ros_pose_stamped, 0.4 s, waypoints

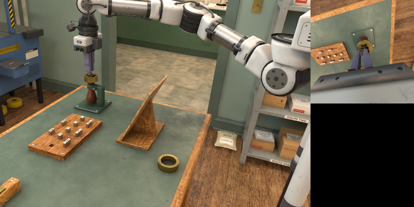R 863 159 157, -1 0 -100, 24 -97 0, 10. Base. Camera 169 831 497, 46 -77 -44, -83 -55 8
pose: {position: {x: 0.8630, y: 0.1594, z: 0.1566}, orientation: {x: -0.993, y: -0.120, z: 0.004, w: 0.002}}
gripper: {position: 0.0100}
base: {forward: 0.0000, left: 0.0000, turn_left: 0.000}

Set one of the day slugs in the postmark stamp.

pose: {position: {x: 0.8634, y: 0.1591, z: 0.1454}, orientation: {x: -0.993, y: -0.119, z: 0.004, w: 0.002}}
gripper: {position: 0.0004}
base: {forward: -0.0001, left: 0.0001, turn_left: 0.000}
